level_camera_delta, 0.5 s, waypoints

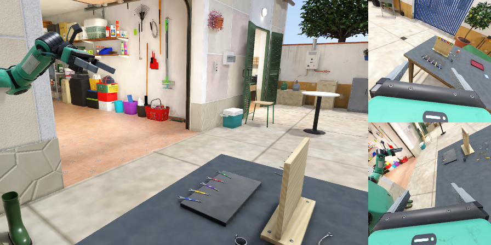R -290 56 104, 25 39 89, 85 35 -39, 110. L -273 23 812, 91 39 -18, -17 -6 -98, 110. Camera 388, 0 24 97, 100 -1 0

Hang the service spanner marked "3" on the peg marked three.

R414500397500529500500 L592500370500529500500
